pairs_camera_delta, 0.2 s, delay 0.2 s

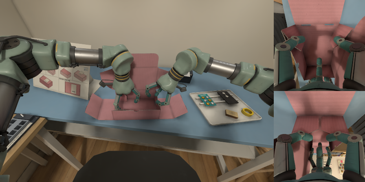R 83 37 566, -48 65 58, -43 41 -81, 41, tips 0 -28 131, 24 14 131, -26 15 132. L -59 50 570, 0 70 72, -51 -61 60, 88, tips 0 52 147, 46 -25 146, -45 -26 147. Base. Head 0 41. Camera 477, 0 -75 -66

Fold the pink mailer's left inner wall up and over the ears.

R: position x=+0 y=+5 z=+3 rotation rx=-0.6 ry=-0.1 rz=+0.2 grip=+3 thumb thumb_x=+0 thumb_y=-2 thumb_z=+2 index index_x=+2 index_y=+1 index_z=+1 middle middle_x=+0 middle_y=+0 middle_z=+0 | L: position x=+4 y=+0 z=+0 rotation rx=+0.0 ry=-0.1 rz=-0.1 grip=-1 thumb thumb_x=+0 thumb_y=+0 thumb_z=+0 index index_x=-2 index_y=-2 index_z=+0 middle middle_x=+0 middle_y=+0 middle_z=+0 | base forward=+0 left=+0 turn_left=+0.0
